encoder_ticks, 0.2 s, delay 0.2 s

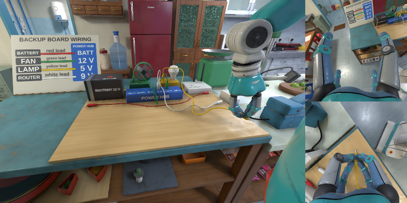R joints 46 109 -84 136 75 -67 -18, 183 -490 60, -22 -19 -96, 44 86 -27, 10, tips 0 -10 121, 7 0 123, 0 13 122, -13 0 121. L joints 5 74 51 132 -74 81 -51, 341 368 430, 72 -48 -50, -29 -86 42, 126, tips 0 73 123, 73 0 123, 0 -73 123, -73 0 123. Torso joints 471. Base. Head -44 28. Camera 142 -63 272, 64 -61 -47, -69 -72 0
2570,3286,1092,3600,2904,1286,1847,10,0,-10,121,7,0,123,0,13,122,-13,0,121,2101,2894,2625,3546,1202,2969,1472,126,0,73,123,73,0,123,0,-73,123,-73,0,123,471,0,0,2048,1548,2366

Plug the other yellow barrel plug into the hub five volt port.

2603,3255,1141,3667,2819,1250,2137,0,0,-6,122,-1,0,119,0,-19,93,19,0,93,2100,2893,2625,3546,1202,2969,1472,126,0,73,123,73,0,123,0,-73,123,-73,0,123,471,0,0,2048,1550,2366
